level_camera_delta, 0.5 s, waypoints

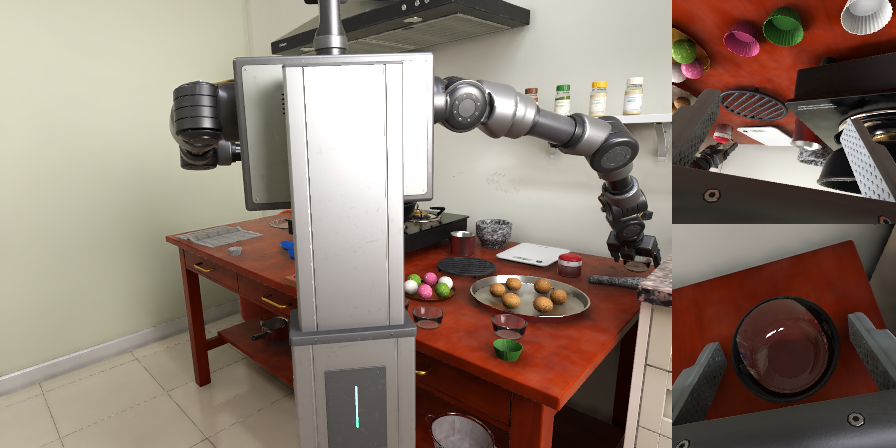R 891 421 1219, 54 71 45, 64 0 -77, 92. L 12 273 1297, 64 77 5, -7 0 100, 92. Base. Camera 451, -1 21 98, 100 4 0

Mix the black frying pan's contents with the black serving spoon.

R442435470500500502500 L500500500 B500500500
